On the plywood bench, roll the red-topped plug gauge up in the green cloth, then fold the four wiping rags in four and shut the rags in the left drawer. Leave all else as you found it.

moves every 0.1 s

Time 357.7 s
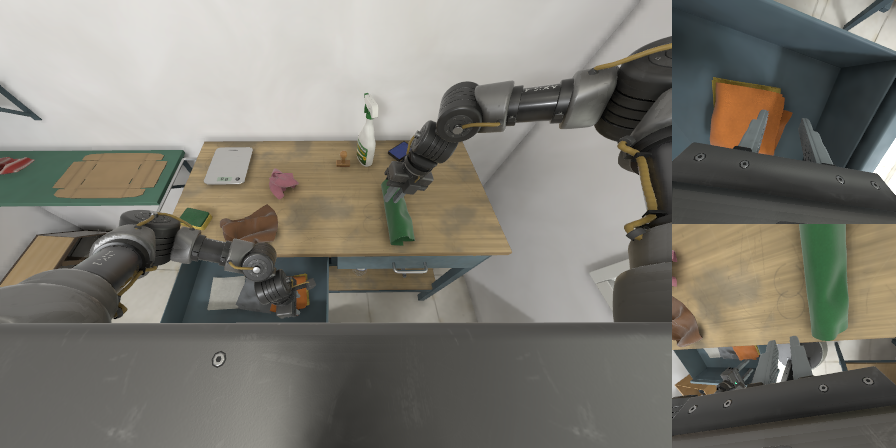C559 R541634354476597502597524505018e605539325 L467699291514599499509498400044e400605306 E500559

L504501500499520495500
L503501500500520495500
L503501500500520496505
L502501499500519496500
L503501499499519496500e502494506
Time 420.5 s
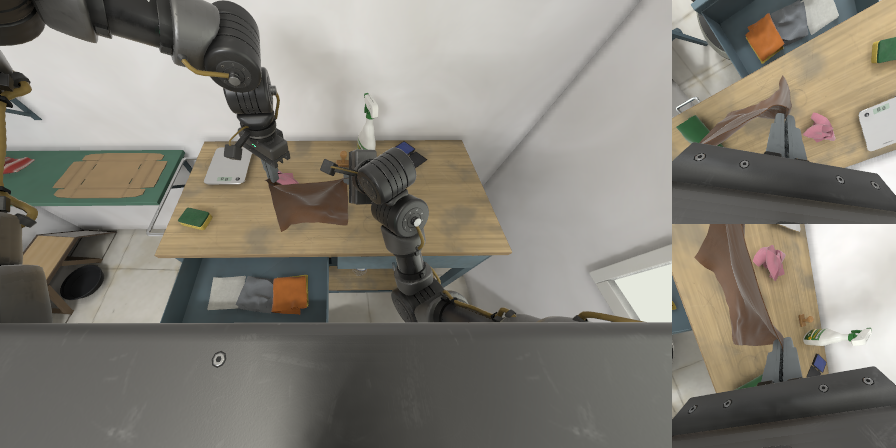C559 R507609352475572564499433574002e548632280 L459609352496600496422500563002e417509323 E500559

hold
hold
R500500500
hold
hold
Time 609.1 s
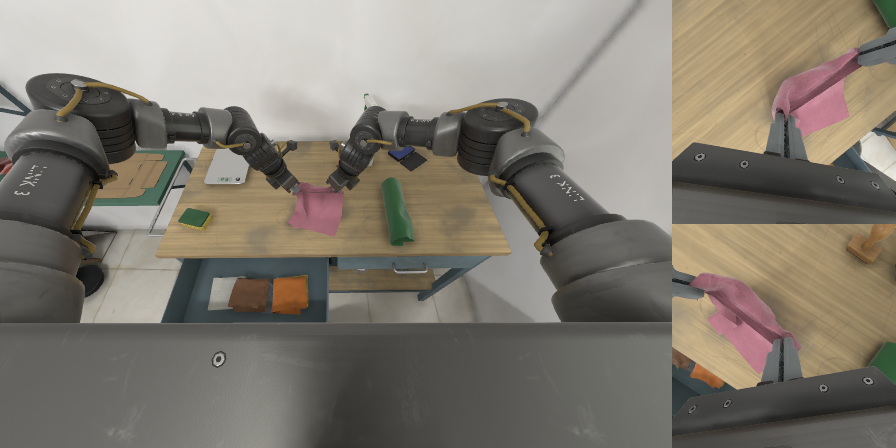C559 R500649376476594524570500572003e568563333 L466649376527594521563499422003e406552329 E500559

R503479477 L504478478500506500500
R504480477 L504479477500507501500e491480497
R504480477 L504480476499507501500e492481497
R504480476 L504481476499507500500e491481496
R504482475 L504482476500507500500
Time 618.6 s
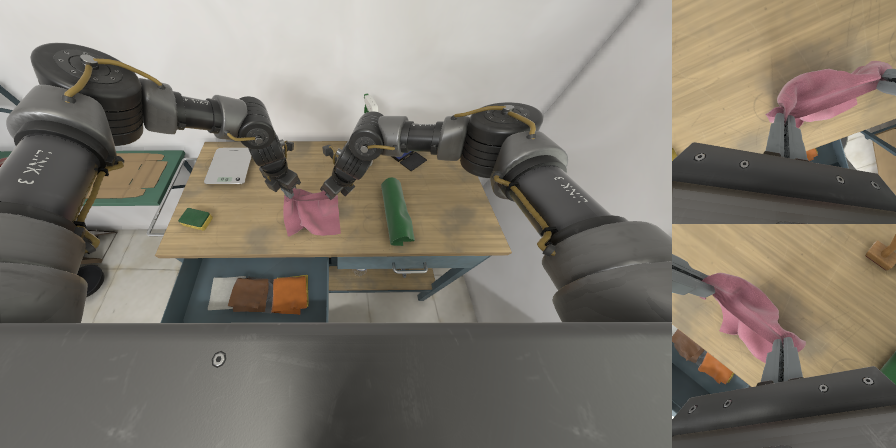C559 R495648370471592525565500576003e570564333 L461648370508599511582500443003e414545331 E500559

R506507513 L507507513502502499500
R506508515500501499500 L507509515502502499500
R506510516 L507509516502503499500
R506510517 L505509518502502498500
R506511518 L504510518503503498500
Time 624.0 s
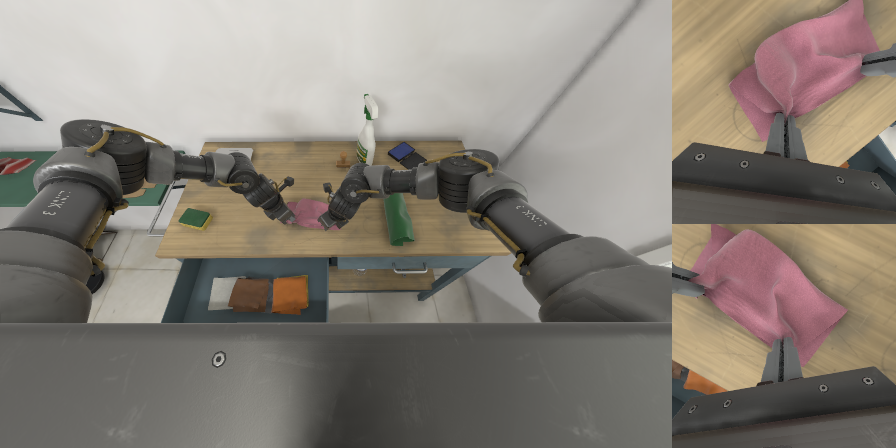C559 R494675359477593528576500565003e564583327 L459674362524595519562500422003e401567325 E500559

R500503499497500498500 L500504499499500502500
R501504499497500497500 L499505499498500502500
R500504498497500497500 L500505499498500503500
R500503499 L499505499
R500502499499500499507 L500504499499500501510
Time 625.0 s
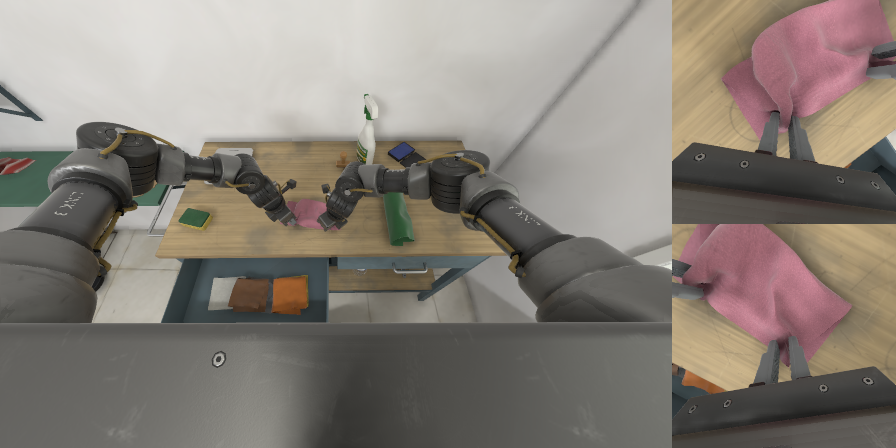C559 R494677358481595523576500565015e561584327 L459677362520597516562499422015e405569326 E500559

R501500500
hold
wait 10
L499500500
R501500500500500500505 L499500501500500500505
L498500501
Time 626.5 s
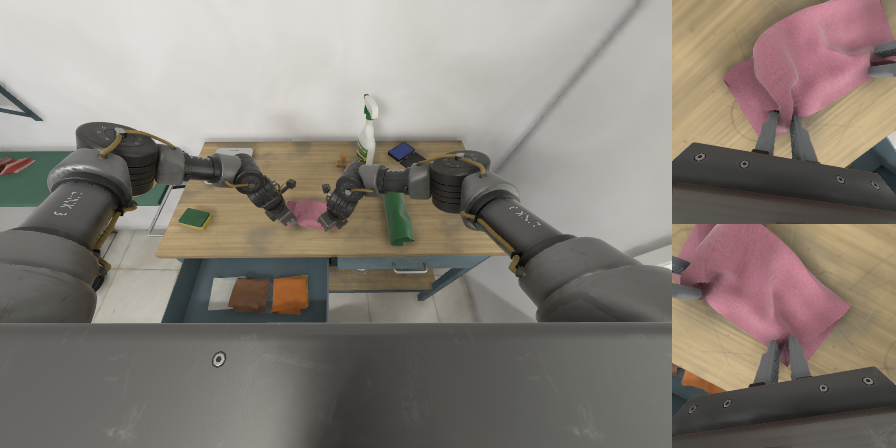C559 R494677358481595523576500565015e561584327 L458677362520597516562499422020e404569326 E500559

R502500500500500500511 L498500501500500500506
R503500500 L498500501
R503500500500500500505 L498500501500500500505
R503500500 L497500501
R503500500500500500506 L497499501500500500506
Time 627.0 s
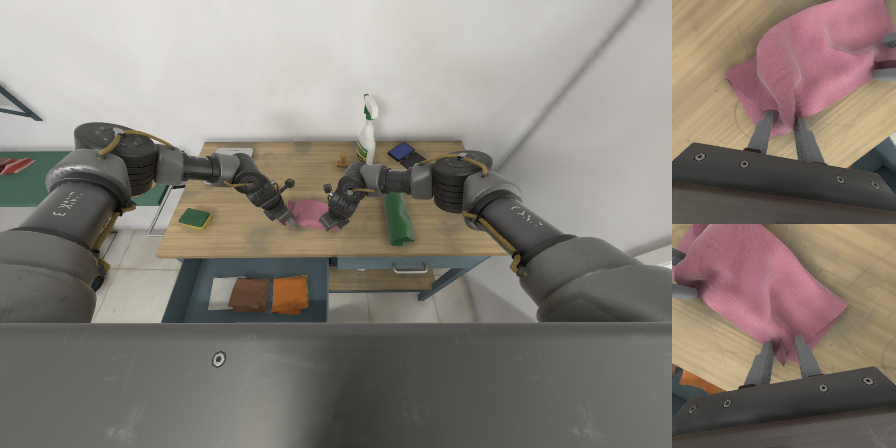C559 R496678358481595523576500565037e562584327 L457677363520597515562499422036e404569326 E500559

R503500500 L497499501
R503499500500500500505 L497500501500501500505
R503499500 L497500500
R503499500500500500505 L496499500500500500505
R503498499 L497497500
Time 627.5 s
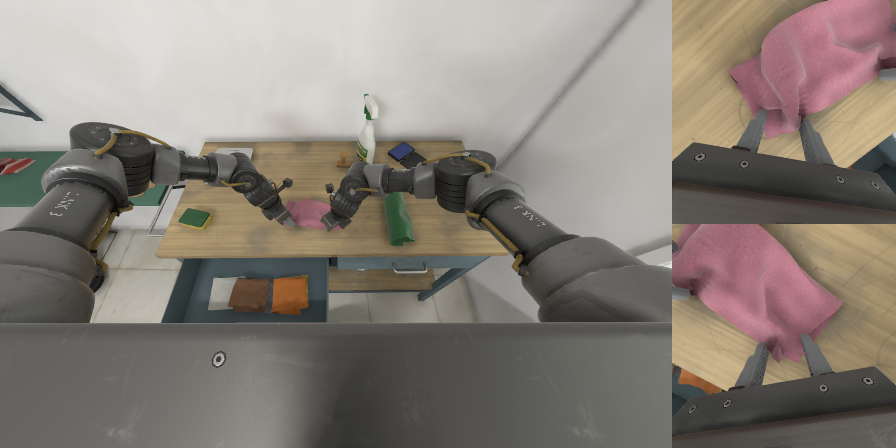C559 R497677358481595523576500565047e564584327 L455677363520597515562499422046e403569325 E500559

R504495499500500500507 L497495500500500500508
R504492499 L497493499
R504490499 L496490499
R504486498e506489505 L495486499e494487500
R505483497 L495483498
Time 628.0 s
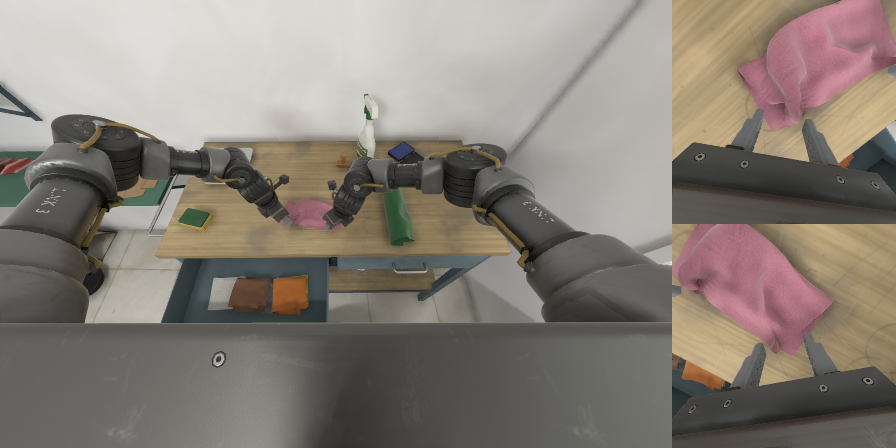C559 R499672357481595523576500565054e567581328 L453671363520597516562499421054e400565325 E500559

R505484496 L496483498
R504485497 L497485498
R503489497 L498489498
R501493498 L499493499
hold
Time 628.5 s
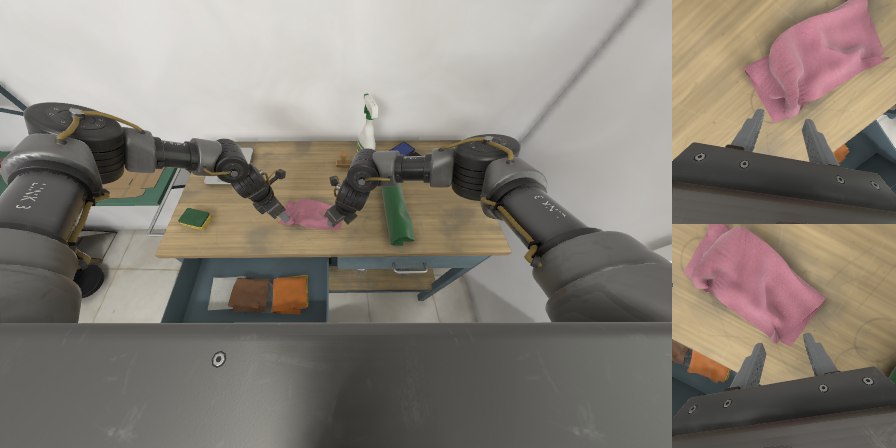C559 R501666356481595523576500565054e570577330 L452666362521597515562499421054e397560325 E500559

R500499500 L499499500
hold
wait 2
R499500500500500500496
R497500500500500500484
R495500501
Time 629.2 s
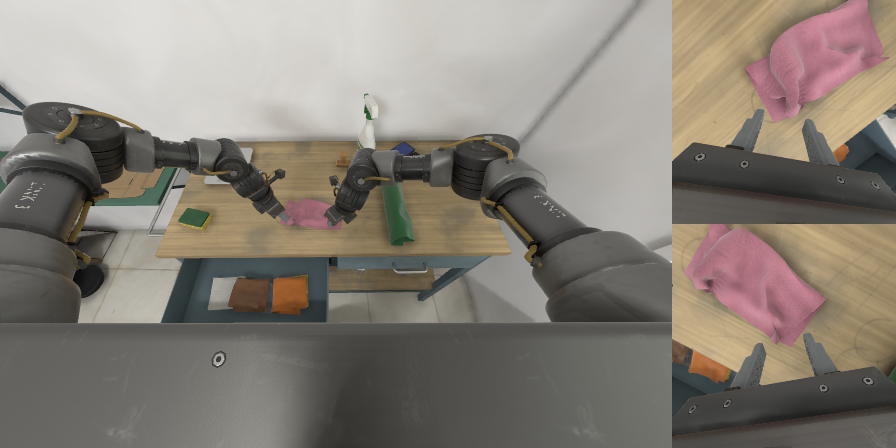C559 R500666356481595523576500565049e569576330 L452666362521597515562499421054e397560325 E500559

R493500501500500500472
R492501501
R492502500500500500476
R494502500
R495502501
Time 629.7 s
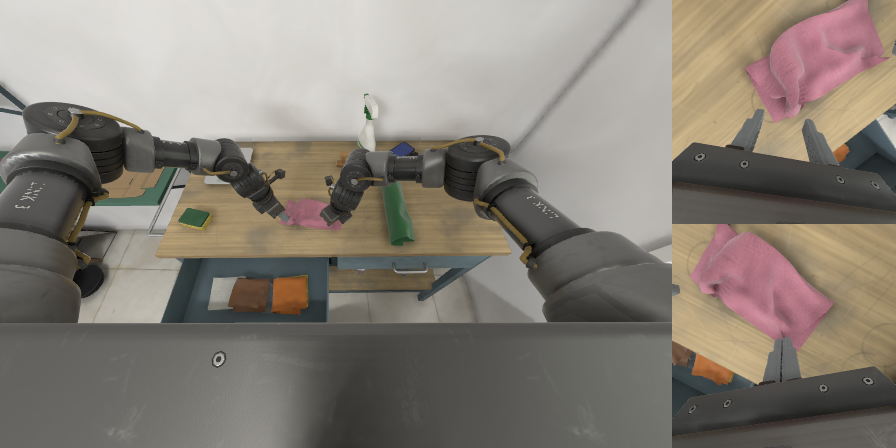C559 R497667357481596523576500565000e566577330 L452666362521597515562499421054e397560325 E500559

R497504500
R499505499
R500506499
R500507499
R500508498
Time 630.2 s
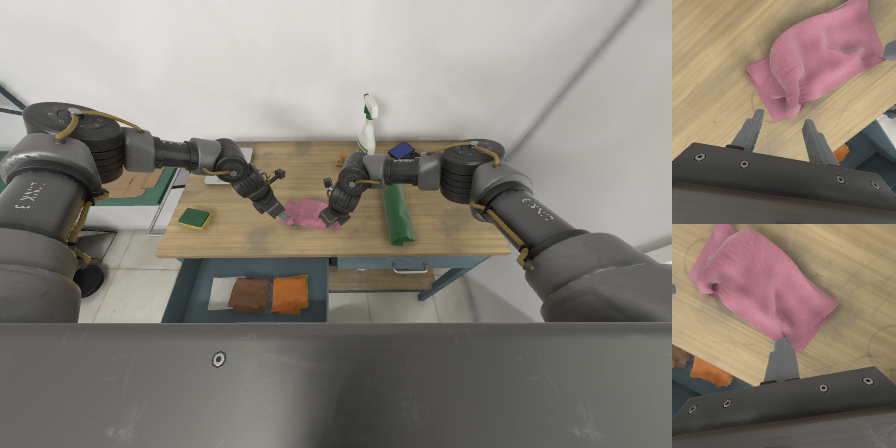C559 R496669356481596523576500565000e565579329 L452666362521597515562499421054e397560325 E500559

R500507498
R500506498
R501506498
R502507498
R504506498
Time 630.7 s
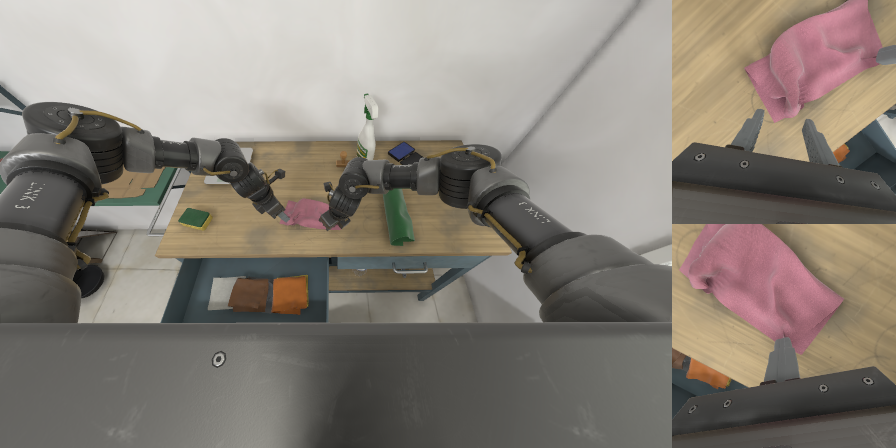C559 R496673356481596523576500565000e565581328 L452666362521597515562499421054e397560325 E500559

R505505498
R505504498
R505504498
R504504498
R504504498e502499500
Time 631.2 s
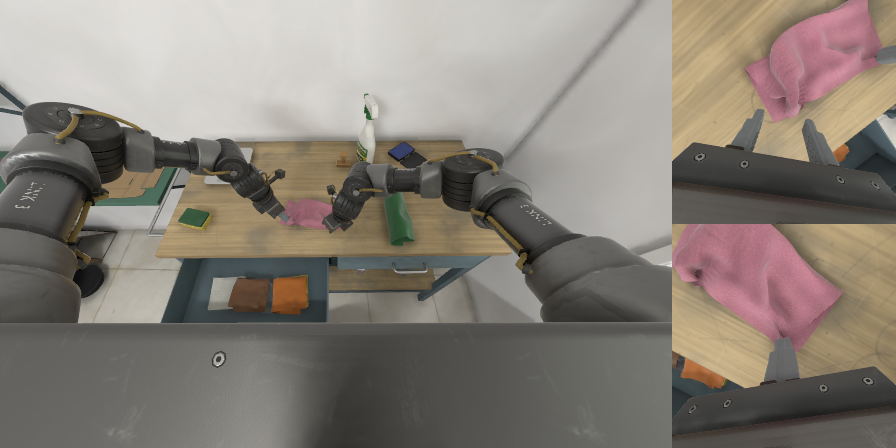C559 R498675355481595523576500565000e567583328 L452666362521597515562499421054e397560325 E500559

R504504498
R504503499
R504504498
R504503498
R505503498
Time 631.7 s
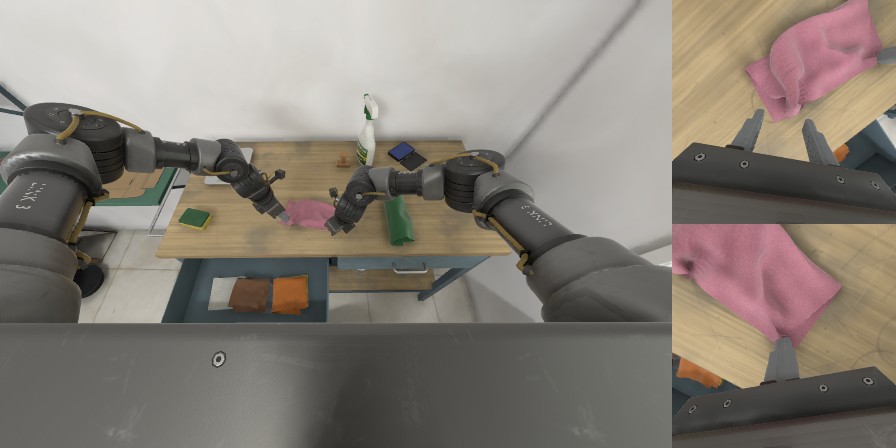C559 R500677354481595523576500565000e568583327 L452666362521597515562499421054e397560325 E500559

R505501499
R504500498
R503499498
R503497498
R504494498
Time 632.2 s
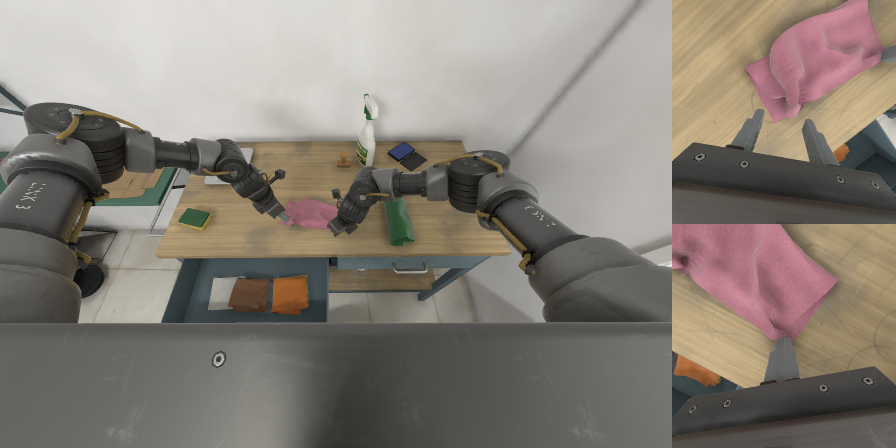C559 R502677353481595523576500565000e570583327 L452666362521597515562499421054e397560325 E500559

R504492499
R504490500
R504487501
R505483502
R506480503
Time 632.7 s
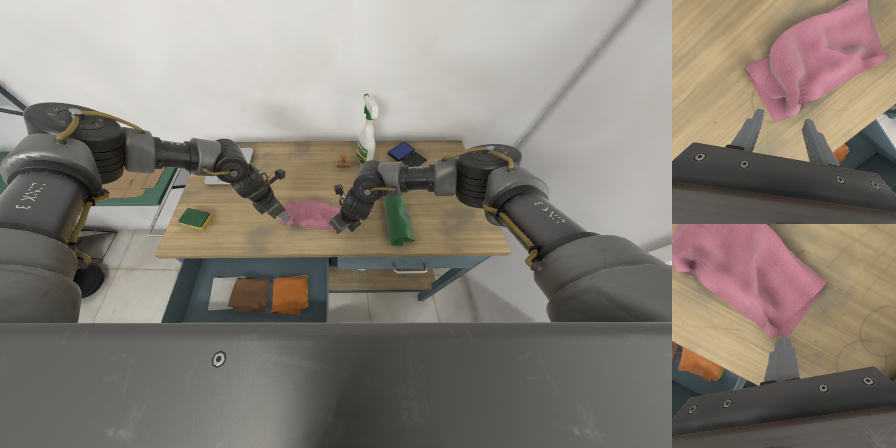C559 R504672353481595523576500565000e574580328 L452666362521597515562499421054e397560325 E500559

R506480504
R506482504
R504487503
R503492503
R501496501
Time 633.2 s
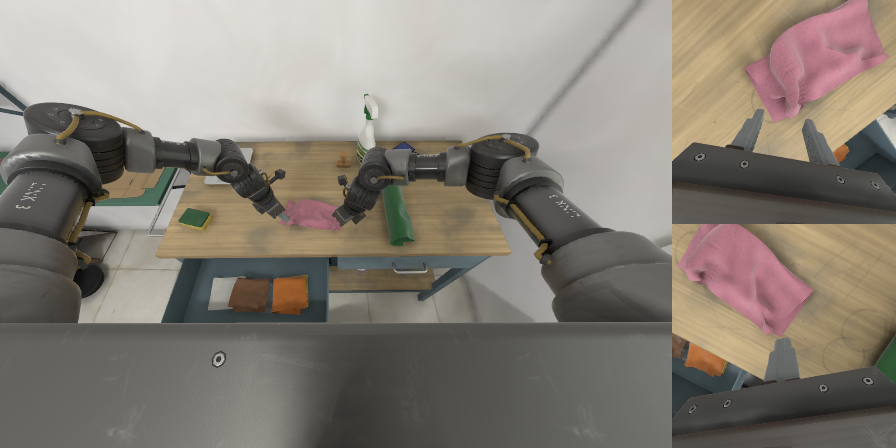C559 R507664355481595523576500565000e577575330 L452666362521597515562499421054e397560325 E500559

Re498495502
hold
hold
hold
R502497500 L500498500500498500500
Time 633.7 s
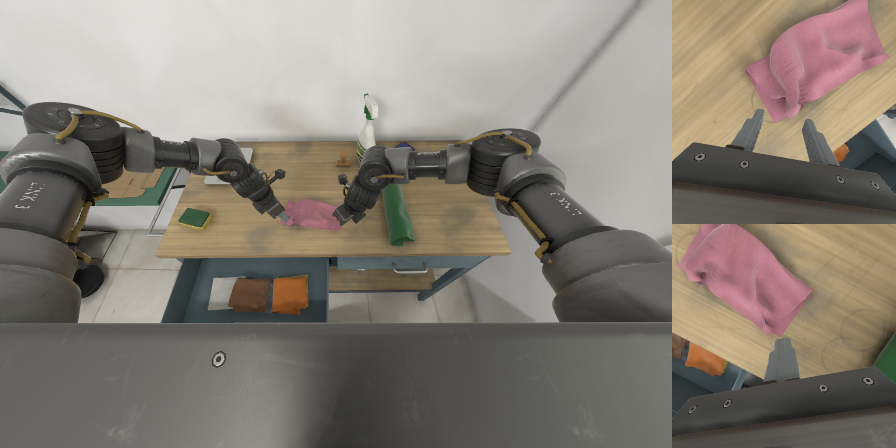C559 R507663355481596523576500565000e576574330 L452666362521597515562499422054e397560325 E500559

R506493501500499500511 L500495500500496500500
R511488502 L501491500499493501500
R515483502501499501523 L502488500499490501500
R519478502501498501500 L504486501498486501500
R522474502502497501510 L505486501498483501500
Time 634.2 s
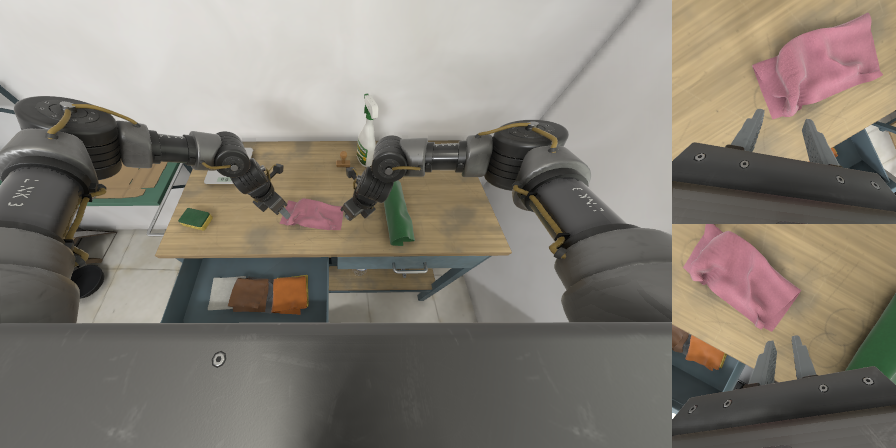C559 R514655356479595523574500567030e584569330 L453661362517597517575499433054e397558325 E500559

R521473502501497501500 L509489503498481501500e513495506
R519475501501497501506 L513495503498480501500e519497508
R516478501501497501500 L520499506498480502500
R514480500501498501505 L526502510498480502500
R512482500500498501500 L532502512498481502500
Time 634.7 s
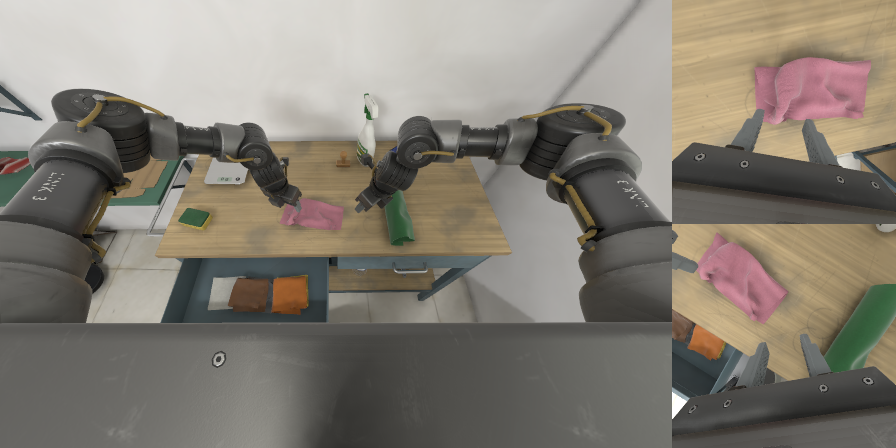C559 R522643356477594525571500570045e595561329 L462659366508598518593499463054e408557329 E500559

R511484501500498501506 L532503512498482501500
R509485500500498500500 L530504510499484501500
R508487500500499500505 L525507508499487501500
R506489500 L519511506499491501500
R504492500 L513516503499493500500
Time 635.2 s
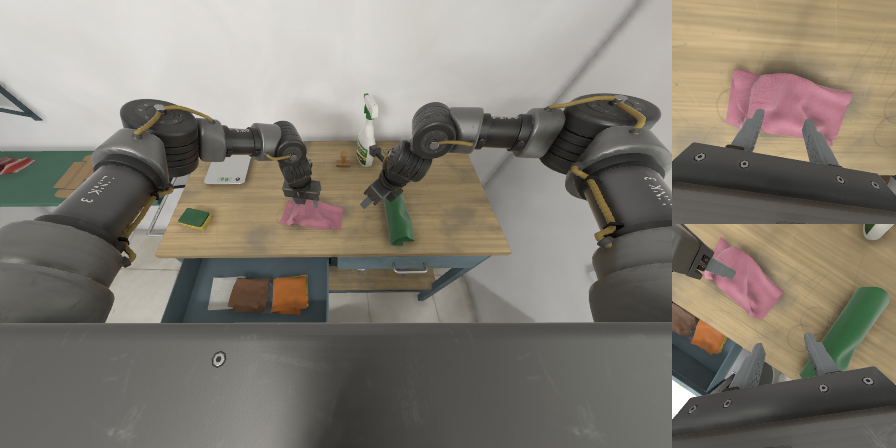C559 R526637357475594524570500572056e601557327 L474662370503599516599500485054e426563332 E500559

R502495500 L508517501500496500500
R501497500 L505515501501498500500
L501511501
L500508500
R500499499 L500504500500500500500
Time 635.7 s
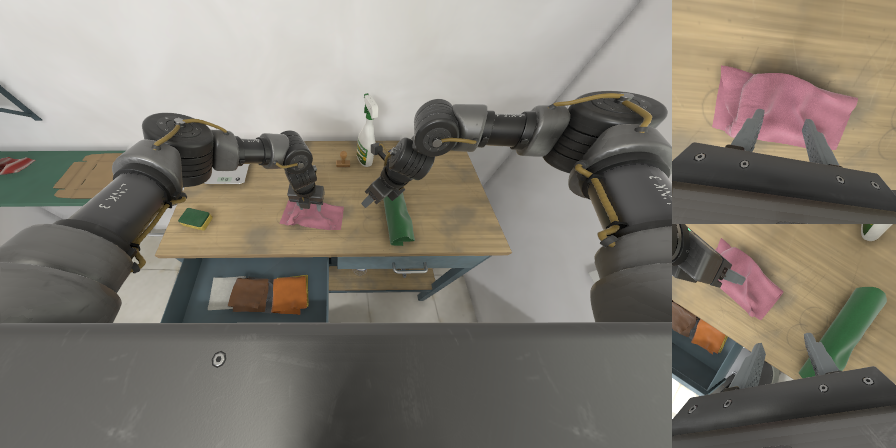C559 R527636357475594524570500572056e601556327 L476669370502599517599500488054e430568331 E500559

Re498495501
Le502496501
hold
hold
hold
L499501499
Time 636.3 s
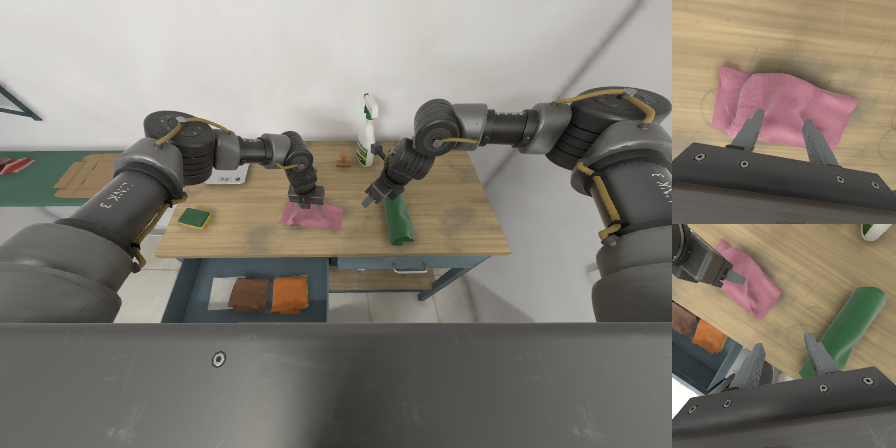C559 R527636356475594524570500572056e601554327 L476669370502599517599500488054e431568332 E500559

L499503499
L499505499
L500507500
R500500500 L500510500
L500511500
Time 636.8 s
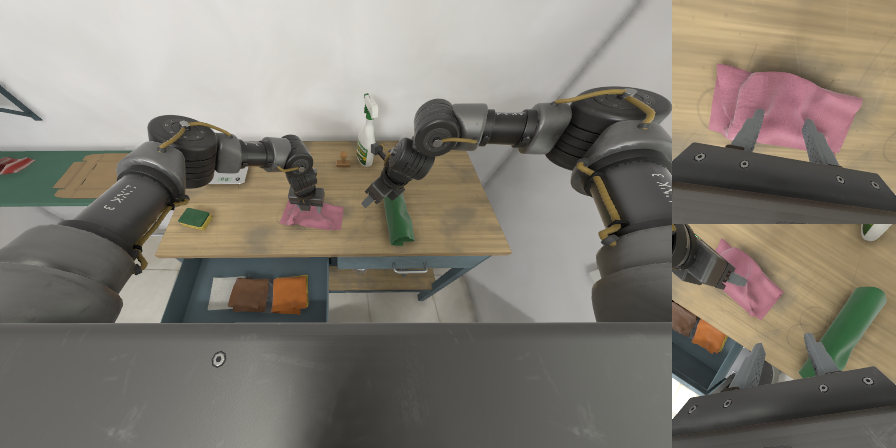C559 R527636356475594524570500572056e601554327 L476672370502599516599500488054e431570331 E500559

L499511500
L500510499
L500508499
L500506500
L500505500
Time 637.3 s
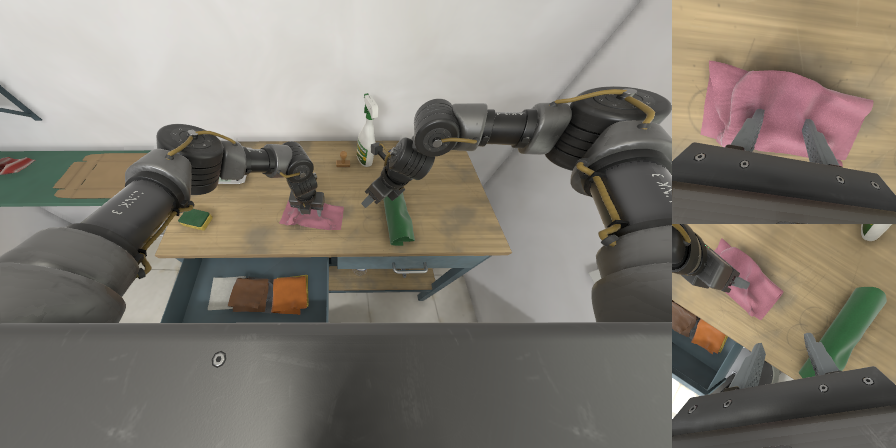C559 R527636356475594524570500572056e601554327 L476676370502599517599500488054e433573330 E500559

L500504500
L500503500
hold
hold
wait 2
L500501499
